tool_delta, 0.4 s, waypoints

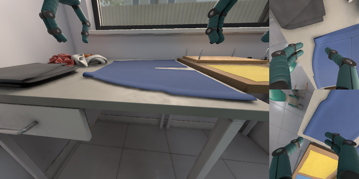R 211 -21 209, 0 100 1, -40 -1 92, 59, tips 0 -39 146, 12 37 147, -12 37 147. L -200 -27 340, -1 100 0, 46 1 89, 59, tips 0 39 146, 12 -38 146, -12 -38 146. Base. Head -9 26. Camera 911, 0 44 90, 100 0 0

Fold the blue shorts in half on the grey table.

R479478575500500556501t500500500i500500500m500500500 L482531581500500459501t500500500i500500500m500500500 B500500500 E500500
